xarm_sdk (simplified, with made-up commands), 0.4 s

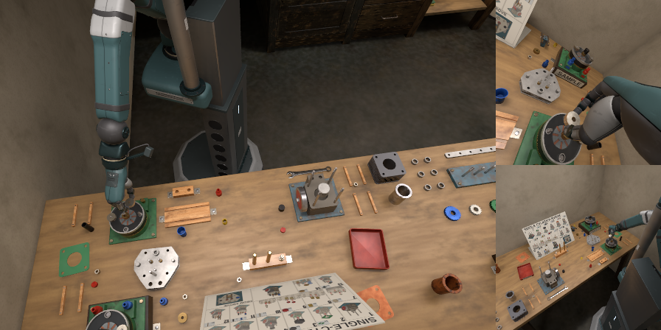R -13 601 175, -1 2 -100, -8 100 2, 13, tips 15 27 124, 15 64 125, 6 45 63. Base. Camera -467 824 1014, 15 -47 -87, -96 -30 -1
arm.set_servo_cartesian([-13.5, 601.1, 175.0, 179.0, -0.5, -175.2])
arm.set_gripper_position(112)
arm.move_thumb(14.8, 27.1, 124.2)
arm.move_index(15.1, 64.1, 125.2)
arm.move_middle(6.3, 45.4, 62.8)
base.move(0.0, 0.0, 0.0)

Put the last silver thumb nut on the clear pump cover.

arm.set_servo_cartesian([-14.3, 603.7, 112.6, 179.4, -0.8, -175.5])
arm.set_gripper_position(0)
arm.move_thumb(16.2, 40.7, 120.3)
arm.move_index(17.1, 51.2, 121.2)
arm.move_middle(6.3, 45.4, 62.7)
